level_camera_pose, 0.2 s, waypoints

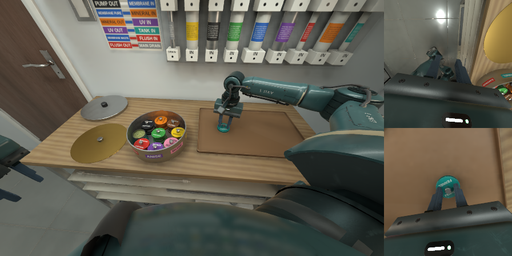R 151 411 443, 0 100 0, -93 0 36, 28. L -393 308 119, 1 100 0, 32 0 95, 36. Base. Head -26 44. Camera 1258, 0 70 72, 100 0 0
R538603361500600500407500536028 L402577280501600500532500595036 B500500500 E500500

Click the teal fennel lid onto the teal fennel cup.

R538603361499600500406499535008 L402577280501600500533500594036 B499500500 E501499
